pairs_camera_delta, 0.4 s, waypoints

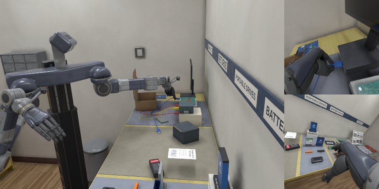R -332 158 885, 50 82 26, 62 -12 -78, 96, tips 15 -12 123, 21 106 124, 4 106 125, -13 107 122, -28 104 102. L 272 31 1875, 42 87 26, -3 30 -95, 0, tips 12 -41 123, 16 -54 125, 7 -44 66, -10 -41 58, -21 -40 53. Base. Camera 656, -6 -95 -30

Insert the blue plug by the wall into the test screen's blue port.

R: position x=+1 y=+0 z=+0 rotation rx=+0.0 ry=+0.0 rz=+0.1 | L: position x=+11 y=+2 z=-10 rotation rx=-0.3 ry=-0.2 rz=-0.4 thumb thumb_x=+5 thumb_y=-18 thumb_z=-8 index index_x=+4 index_y=+23 index_z=-10 middle middle_x=+0 middle_y=-1 middle_z=-2 ring ring_x=+0 ring_y=-1 ring_z=-1 little little_x=+0 little_y=-1 little_z=-1 | base forward=+0 left=+0 turn_left=+0.0
